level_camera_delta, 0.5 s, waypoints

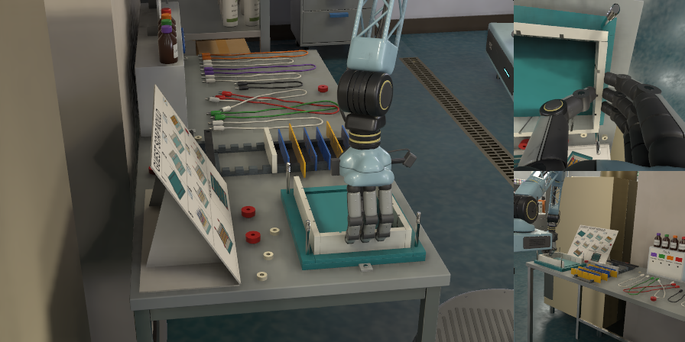R 198 786 1323, 2 99 -11, 13 -11 -99, 6, tips 0 -16 176, 30 14 178, 0 13 178, -30 12 178. Base. Camera 1736, -1 44 90, 100 2 0

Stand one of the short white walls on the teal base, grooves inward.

R500499500500500500503t500498499i500501500m500501500r500501500 B500500500
